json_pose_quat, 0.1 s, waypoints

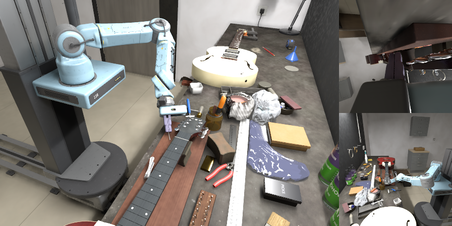R 553 -113 810, 39 -69 -61, 87 50 0, 0. Base. Camera 781 -721 1358, -28 76 -59, 93 36 2
{"arm": {"position": [0.553, -0.113, 0.810], "rotation": [0.381, 0.450, 0.776, -0.222], "gripper": 0.000}, "base": [0.000, 0.000, 0.000]}

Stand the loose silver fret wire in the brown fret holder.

{"arm": {"position": [0.550, -0.106, 0.850], "rotation": [0.388, 0.485, 0.757, -0.204]}, "base": [0.001, 0.000, 0.000]}
